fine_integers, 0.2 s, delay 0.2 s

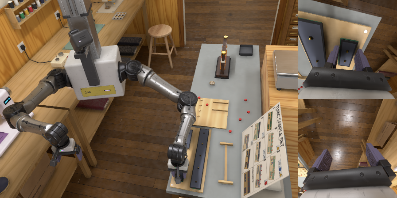R 576 -72 237, 0 0 -100, 0 -100 0, 94. L 582 440 35, 1 3 -100, -27 -96 -3, 45. Base. Camera 1348 426 1243, -74 -8 -66, 1 99 -12
57551,-7165,23654,31413,-7,1,9400,58193,44009,3468,-30827,4256,-69,4499,0,0,0

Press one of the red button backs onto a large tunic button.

57571,-7134,23672,31416,-6,5,9400,56446,45924,6635,-30878,3735,-77,2275,-4,1,1
